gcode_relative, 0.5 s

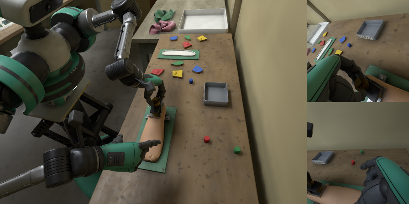R 470 -246 153, 1 77 -64, 100 -2 0, 72, tips 15 -12 123, 15 106 124, 6 43 75, -10 40 67, -21 39 59. L 473 -44 119, -2 0 -100, -53 -85 1, 23, tips 15 -28 124, 25 -66 126, 6 -65 125, -10 -42 56, -22 -42 51. Base. Camera 625 -513 595, -23 68 -70, 97 22 -11

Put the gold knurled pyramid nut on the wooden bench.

T1 G91 G1 X0.0 Y0.0 Z0.0 A0.0 B0.0 C0.0 S70.7
T1 M100 (thumb) 0.1 1.4 0.5
T1 M100 (index) -0.1 -1.1 0.3
T2 G91 G1 X-0.5 Y0.4 Z2.3 A0.1 B0.2 C0.2 S7.8
T2 M100 (thumb) -0.3 1.3 0.4
T2 M100 (index) -0.3 1.1 -0.2
